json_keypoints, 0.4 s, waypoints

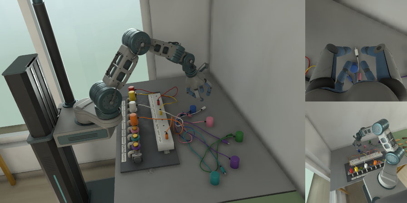R 661 82 95, 37 15 -92, -32 -90 -28, 45, tips 0 -32 158, 33 0 158, 0 32 158, -32 0 157. Base. Camera 291 -1046 782, 7 85 -52, 98 -14 -10
{"arm": {"points": [617.1, 63.8, 204.5, 672.0, 111.7, 103.7, 650.8, 52.8, 85.3], "thumb": [0.0, -32.1, 157.5], "index": [32.8, 0.0, 157.8], "middle": [0.0, 32.1, 157.6], "ring": [-32.5, 0.0, 157.3]}, "base": [0.0, 0.0, 0.000]}

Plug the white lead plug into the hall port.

{"arm": {"points": [620.6, 63.6, 185.9, 676.3, 111.9, 85.7, 655.3, 52.9, 66.9], "thumb": [0.0, -32.0, 157.6], "index": [32.7, 0.0, 157.8], "middle": [0.0, 32.0, 157.6], "ring": [-32.4, 0.0, 157.2]}, "base": [0.0, 0.0, 0.001]}
